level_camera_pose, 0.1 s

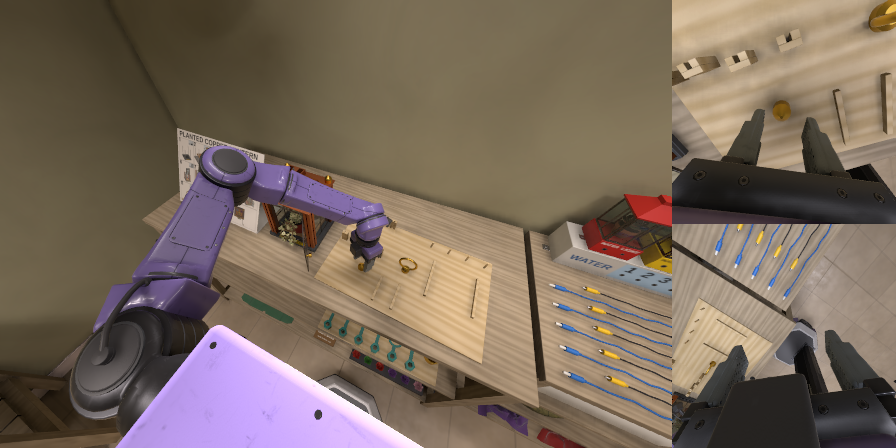R 611 294 82, 0 100 0, 32 0 -95, 94. L 87 636 375, 0 100 0, 51 0 -86, 45. Base. Head 26 50. Camera 693, 0 77 64, 100 0 0
R653573271500600500532500405094 L522659344500600500551500414045 B500500500 E500500

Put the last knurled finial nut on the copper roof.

L522664344500600500552501415045
